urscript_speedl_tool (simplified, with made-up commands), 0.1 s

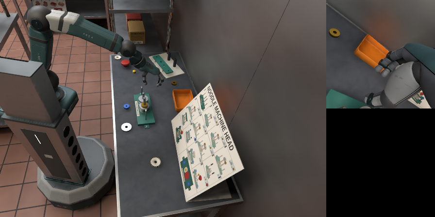R -8 743 864, 0 100 0, 100 0 0, 46, tips 15 16 125, 24 78 126, 7 78 125. Base. Camera 883, 5 73 68, 100 -7 0

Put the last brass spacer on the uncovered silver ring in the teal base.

speedl(in_tool([0.167, 0.148, 0.075, 0.02, -0.01, -0.26]), a=5)
rq_move(131)
set_thumb([0.000, 0.000, 0.000])
set_index([0.000, 0.000, 0.000])
set_middle([0.000, 0.000, 0.000])
set_base([0.000, 0.000, 0.00])
